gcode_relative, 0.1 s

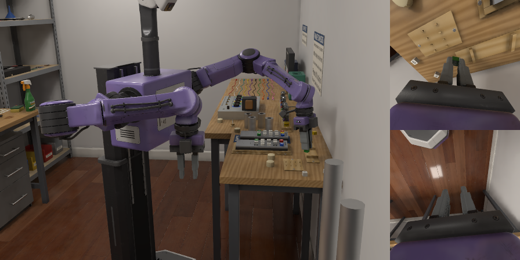R 374 -307 142, 0 0 -100, 92 38 0, 28. L 576 271 71, 12 -3 -99, 24 97 0, 15. Base. Camera 915 -1222 589, -47 83 -29, 88 48 -3

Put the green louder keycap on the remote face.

T2 G91 G1 X-10.0 Y0.7 Z0.7 A0.0 B0.1 C-11.0 S0.3
